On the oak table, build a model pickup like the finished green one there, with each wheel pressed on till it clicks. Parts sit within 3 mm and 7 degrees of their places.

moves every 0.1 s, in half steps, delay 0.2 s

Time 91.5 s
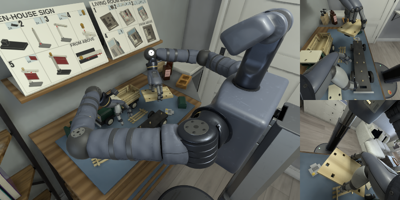C539 R520657455500600500532500405096t515493624i524605625m507603625r490543556l478542551e586612483 L480668415543583465461482410069t515495624i524411626m506411626r490460566l478461560e458613333

R500526467500474500500
R502530470500472500500
R501534473500472500500
R499534477500472500500
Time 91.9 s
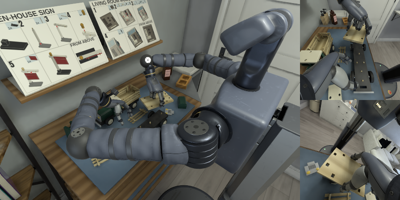C539 R520662448500600500551500414096t515493624i524605625m507603625r490543556l478542551e580615481 L480668415543583465461482410069t515495624i524411626m506411626r490460566l478461560e458613333

R499536479500474500500
R501538483500476500500e480510487
R501536487500480500500
R501534494500488500500
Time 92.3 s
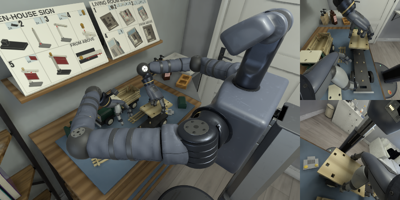C539 R520670442500600500568500427096t515493624i524605625m507603625r490543556l478542551e575618477 L480668415543583465461482410069t515495624i524411626m506411626r490460566l478461560e458613333

R501534497500494500500
R502526499
R500516500
R500506500
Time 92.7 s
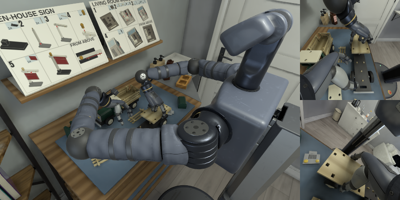C539 R520678441500600500575500434096t515493624i524605625m507603625r490543556l478542551e573621475 L480668415543583465461482410069t515495624i524411626m506411626r490460566l478461560e458613333

hold
hold
hold
R500500500
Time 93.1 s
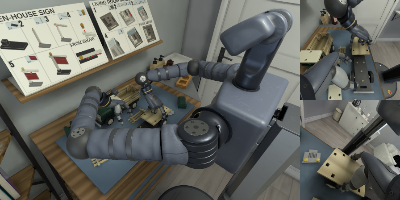C539 R520680441500600500575500434096t515493624i524605625m507603625r490543556l478542551e573622474 L480668415543583465461482410069t515495624i524411626m506411626r490460566l478461560e458613333

R500504500500498500500
R503506501
R503506501
R502506499501500502500t500540500m500478500
R500506500
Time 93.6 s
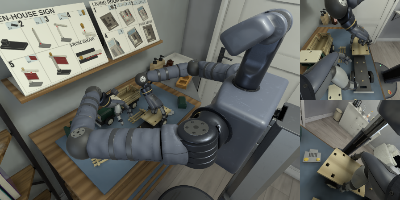C539 R520681441500600500576500435096t515493624i524605625m507603625r490543556l478542551e573623474 L480668415543583465461482410069t515495624i524411626m506411626r490460566l478461560e458613333

R500506500
R500508500
R500508500
R500508500
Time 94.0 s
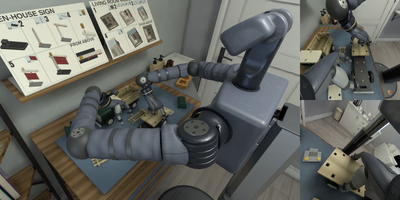C539 R520683441499600500576501435096t515493624i523605625m507603625r490543556l478542551e573623474 L480668415543583465461482410069t515495624i524411626m506411626r490460566l478461560e458613333

R500508500
R500508500
hold
hold
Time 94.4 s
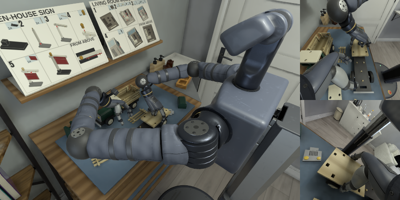C539 R520685441499600500576501435096t515493624i524605625m507603625r490543556l478542551e573624474 L480668415543583465461482410069t515495624i524411626m506411626r490460566l478461560e458613333

R500502500t500531503i499485504m500483501
Rt500510502i500495502m500494501
Rt500499500i500501500m500501500
Rt500498500i500501500m500502500
Rt500498499i500502499m500502500
R500502500
hold
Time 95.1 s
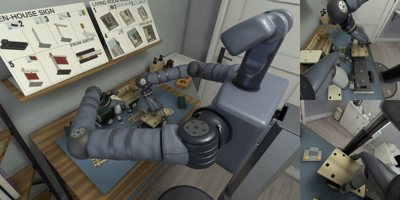C539 R520685441499600500576501435096t515490623i524607624m507605626r490543556l478542551e573625474 L480668415543583465461482410069t515495624i524411626m506411626r490460566l478461560e458613333

Rt500499500
Rt500498500i500499501r500499504l501498502
Rl500499502
Ri500498501m500501500r500498507l501498505
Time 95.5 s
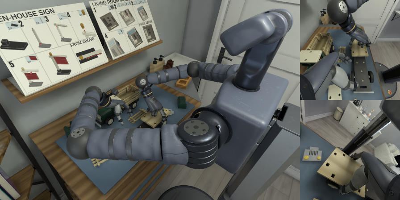C539 R520686441499600500576501435096t515489623i524608623m507606626r490543556l478542551e573625474 L480668415543583465461482410069t515495624i524411626m506411626r490460566l478461560e458613333

Rl500499504
Rr500499504l500499504
Rl500500502
hold
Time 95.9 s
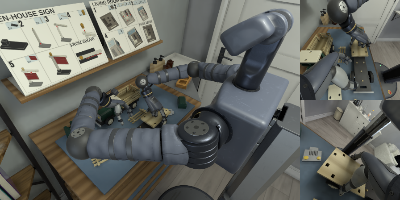C539 R520686441499600500576501435096t515487623i524607624m507606626r490541563l478539556e573625474 L480668415543583465461482410069t515495624i524411626m506411626r490460566l478461560e458613333

Ri500498501l501500501
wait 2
R500494500i500498501
R500486500
R500472500
R500462500
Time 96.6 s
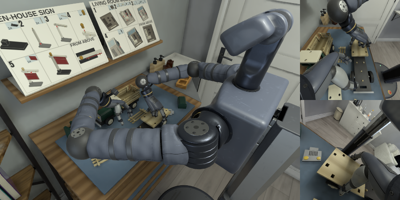C539 R520685441499600500576501435096t515487623i524606624m507606626r490541564l479539558e573625474 L480668415543583465461482410069t515495624i524411626m506411626r490460566l478461560e458613333

R500464500i500501500r500500501e500478507
R500474500l500500501
R500486500r500500501
Rr500500501
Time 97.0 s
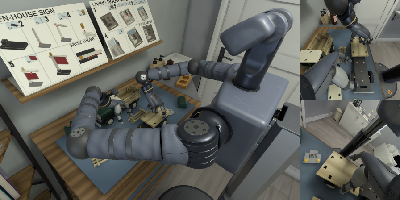C539 R520678441499600500576501435096t515487623i524605625m507606626r490541565l479539558e573621475 L480668415543583465461482410069t515495624i524411626m506411626r490460566l478461560e458613333

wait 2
R502500499m499499500
Ri497501500m499482499
Ri494500499m498454486
Ri493500499m499443462
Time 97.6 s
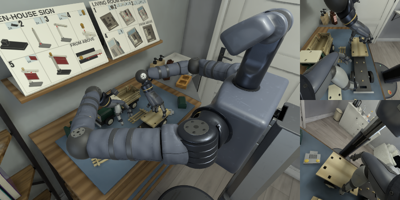C539 R520677441499600500576501435096t515487623i524605624m506606626r490541566l479539559e573620475 L480668415543583465461482410069t515495624i524411626m506411626r490460566l478461560e458613333

Ri494501499m500458454
Rm501481467
hold
Rm501498493
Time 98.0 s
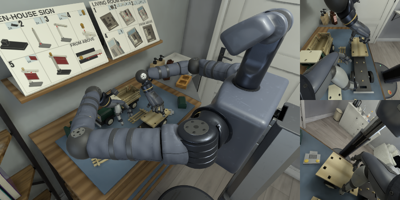C539 R520677441499600500576501435073t515487623i517602625m505548592r490541566l479539559e573620475 L480668415543583465461482410069t515495624i524411626m506411626r490460566l478461560e458613333

hold
R504496502500502500500t500508502i500492501 L497498499500498500500t500491500i500508500m500508500
R507490507500506500500t500512501i500488501 L494496499498494501500t500488500i500511500m500512500
R516482514500514500500t500512501i500488500 L488490496496486500500t499488500i500511500m500512500
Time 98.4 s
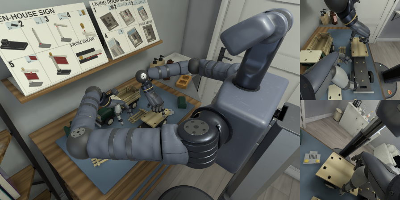C539 R520677441499600500576501435071t515487623i515604624m506543576r490541566l479539559e573620475 L480668415543583465461482410069t515495624i524411626m506411626r490460566l478461560e458613333

R529474522500524500500t500511499i500494499 L481486493494478499500t499489500i500512500m500512500
R541474531500530500500t500510493i500493489 L477482494493472500500t500490500i500511500
R548480538500532500500t500512486i501488482 L474478493491470501500t500492500i500506500m500506500
R553492542499534498500t501511484 L474476493491468501500t500497500i500504500m500504500
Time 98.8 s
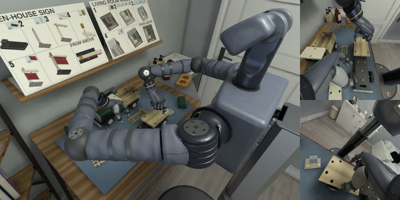C539 R524673444499600501569501427051t515501624i515590625m506543575r490541566l479539559e579619479 L477666414547582467470480407043t515482624i524424626m506425626r490460566l478461560e457612330

R553502542499536498500t501509488i500497492e585496524 L472474494492466498500t500501500m500501500
R550514541500536500500i500497498e581494519 L474472493492466498500t501494499i500505499m500505499r500500499l500500499
R549524540500534500500t499502500i500498500m500500499 L476470496492468498500t500498500i500501500m500501500r500499500l501500500
R547536536500534500500t500508498i501490496m500500497r500500498l500500498 L482470498492468498500t500493499i500503499m500504499r500500499l500500499
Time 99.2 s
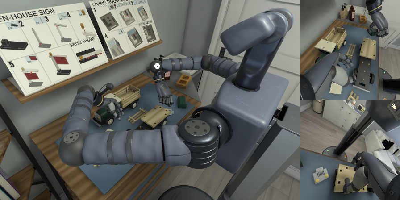C539 R535671452500600501548501412030t516515609i516578608m506543575r490541566l479539559e596618485 L472661413554580474494474404030t515476625i524432626m506431626r490460566l478461560e456608324

R541546533500534500500t500502499i500498499m500501500r500499500l500500501 L488470500491468497500t500501500i500498500m500499500r500500501l500500501
R535554528500534500500t501500499i500501500m500500501r500500501l500500501 L496470505492468495500
R527560523500536500500 L505470508492468495500e499474484
R521560517500534500500t500498500 L513474509492468495500e499474491
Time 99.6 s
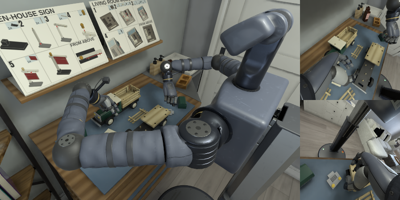C539 R545678460500600501523501403021t516522606i517571606m506543573r490540565l478539558e612619486 L468654413561578484517467407022t515471624i524434625m506434625r490460566l478461559e456604320

R515558512500530500500 L516478511495470496500e500480488
R510550508500524500500 L518486510495476496500
R508534505500518500500 L513494506495484496500
R502516503500510500500 L508494505499490498500
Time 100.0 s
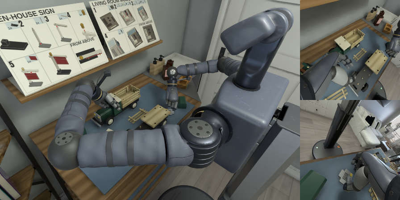C539 R550691465500600501498501400026t516519606i516576608m506543575r490541566l478539560e621623485 L470649415566575495537462415026t515474624i524432625m506433625r490460566l478461560e455599317

Re500494500 L503498501
L499500498500500500500
hold
hold
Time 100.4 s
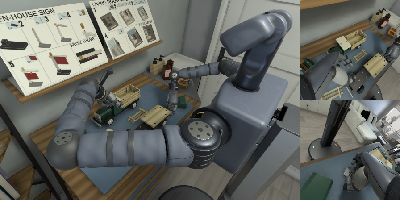C539 R551696465501600500490500401026t516519606i516576608m506543575r490541566l478539560e623624484 L472647417567574499543460419026t515474624i524432625m506433625r490460566l478461560e456598316

hold
R500504500
R500510500
R502518499499500503500
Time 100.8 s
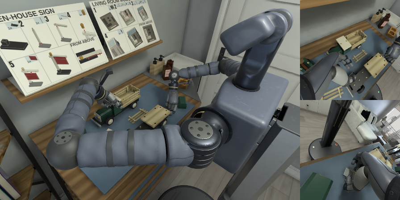C539 R550696465501600500490500401026t516519606i516576608m506543575r490541566l478539560e623624484 L472648416567574499543460419026t515474624i524432625m506433625r490460566l478461560e455598316

R502524499
R500526500
R500524500t500503500i500496500
R500516500t500502500i500498500m500500499r500500499
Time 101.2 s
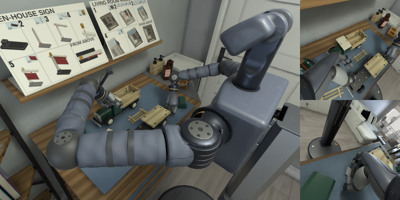C539 R551700465499600500490500401026t516519606i516576608m506543575r490541566l478539560e623625484 L472648416567574499543460419026t515474624i524432625m506433625r490460566l478461560e456598316

R500508500t500503500i500497500r500499500
R500504500i500498500r500500499
Rt501504499i501495498m500500497r500500498l501500498
Rt500499500i500499500m500500501r500501500l501500500
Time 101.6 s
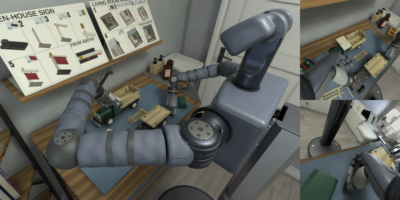C539 R551704465499600500490500401022t516521606i517573608m506543574r490540566l478539560e622627483 L472648416567574499543460419026t515474624i524432625m506433625r490460566l478461560e456598316

Rt500502499i500496499m500500499r500500499l500500499
Rt500503500i500496501m500500502r500500501l500500501
hold
Rt501503501i500496501
Rt500501500i500499499
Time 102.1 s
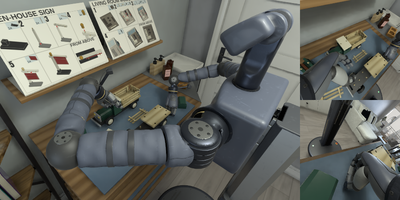C539 R551704465499600500490500401017t516524606i517568607m506543573r490540565l479539559e622627483 L472648416567574499543460419026t515474624i524432625m506433625r490460566l478461560e456598316

Rt501504499i501496498m500500497r500500498l500500498
Rt500507497i501493496r500500497
Rm500500497l501500497
Rt501508497i502491497m500500497r500500497l501501497
Rm500500497r500500497
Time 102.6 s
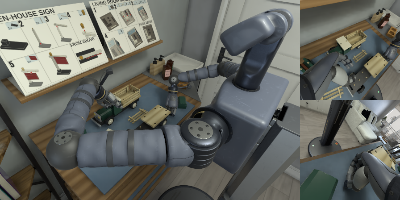C539 R550704465499600500490500401014t517526606i517567607m506543572r490540564l479539558e622627483 L472648416567574499543460419026t515474624i524432625m506433625r490460566l478461560e455598316

Rm500500497l500500498
Rm500500497r500500497l500500498
hold
R500500500t500508497m500500497r500501497l500501498
R500496500 L503510501497502499500
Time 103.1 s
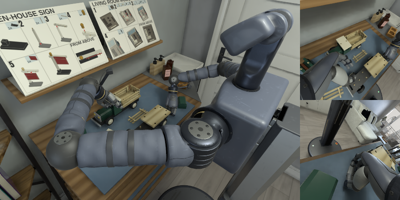C539 R550704465499600500490500401014t517526606i518567608m506543568r490540560l479540555e622627483 L472648416567574499543460419026t515474624i524432625m506433625r490460566l478461560e455598316

R500490500m500500497l500501498 L504522502493504497500
R500478500m500501498r499501498 L506538506490506495500
R501464502503502501500 L506546506488506496500
R502446503505504504500 L505540504491504497500
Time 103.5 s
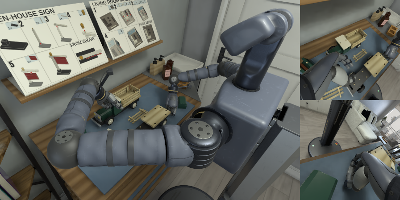C539 R550703465499600500490500401014t517526607i518567608m506543565r490541558l479541553e622627483 L472650416568573496541458419026t515474624i524432625m506433625r490460566l478461560e455599318

R502430503507506507500m500501499r500502499l500501499 L504528502493504497500
R498418501510508512500 L503514501
R491416497515510516500e537456505
R475422483518512517500 L500500500498500501500
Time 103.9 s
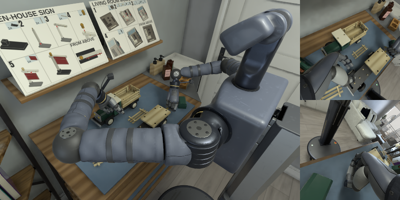C539 R551692466496600504487503401014t517526607i518567608m506544563r490542556l478542551e627622484 L473658417570570489537451421026t515474624i524432625m506433625r490460566l478461560e455602323

R459432469519512519500
R444446458519512519500
R436460449521514517500
R429474441521514517500
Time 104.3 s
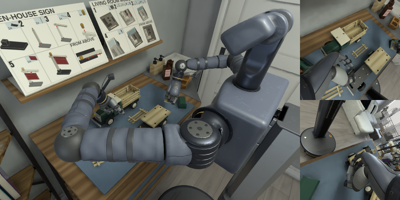C539 R545675463484597518478514404015t517526607i518567608m506545562r490543555l478542551e632614485 L474659417570570487537450422026t515474624i524432625m506433625r490460566l478461560e455602324

R428484437520512516500
R427490435520512516500
R427496435523514516500
R427502435523514516500
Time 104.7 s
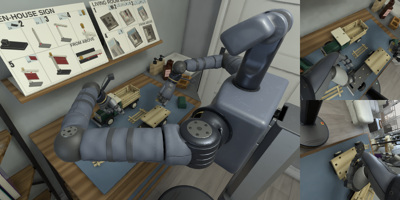C539 R530668452475591534466525409015t517526607i518567608m506545562r490543555l478542551e620616487 L474659417570570487537450422026t515474624i524432625m506433625r490460566l478461560e455602324

R426506433523512514500
R428510432523512514500e385530465
R428514432524512515500e387532454
R429518434523514514500e389532443
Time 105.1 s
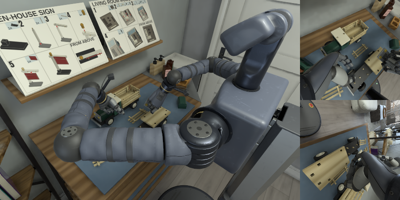C539 R514668438470580551455535418015t517526607i518567608m506545562r490543555l478542551e598623484 L474659417570571487537450422026t515474624i524432625m506433625r490460566l478461560e455602324

R433520434525514513500e392528432
R435520437524512511500
R441520443521510510500
R458516458516506506500
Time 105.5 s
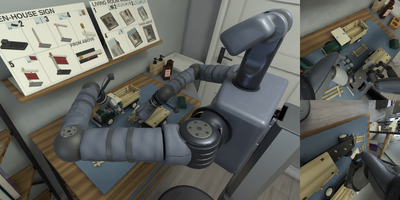C539 R498671424469567568443544430015t517526607i518567608m506545562r490543555l478542551e573629471 L474659417570570487537450422026t515474624i524432625m506433625r490460566l478461560e455602324

R477512475510504505500
R491506489
hold
hold
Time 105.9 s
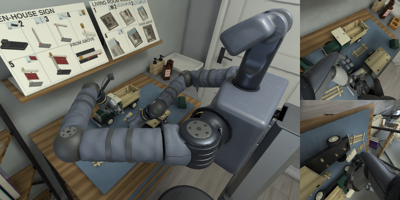C539 R488674414470556577436548440015t517526607i518567608m506545562r490543555l478542551e559633458 L473659417570570488537450422026t515474624i524432625m506433625r490460566l478461560e455602324

hold
L503504498
L507508496499500498500
L514516496496502498500
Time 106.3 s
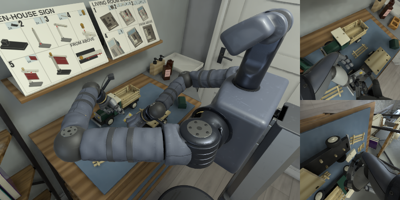C539 R488674414469556577436548440015t517526607i518567608m506545562r490543555l478542551e560633458 L474659417570570487537450422026t515474624i524432625m506433625r490460566l478461560e455602324

L520520494
L523522495497500499500
L520518494t500497500i500503500m500503500
L514514496i500501500m500501500r500500499l501500499
